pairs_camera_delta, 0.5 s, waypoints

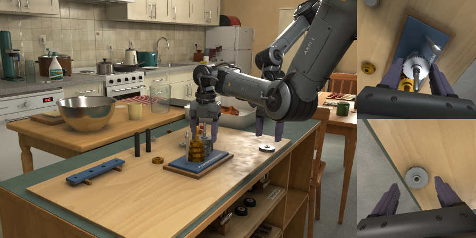R 335 62 1213, -2 97 25, -63 -20 75, 73. L 87 61 1094, -1 97 24, 93 10 -36, 55. Base. Camera 425, 1 -97 -25

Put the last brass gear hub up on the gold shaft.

R: position x=+0 y=+0 z=+0 | L: position x=+0 y=-14 z=-3 rotation rx=+0.1 ry=+0.0 rz=-0.1 grip=+4
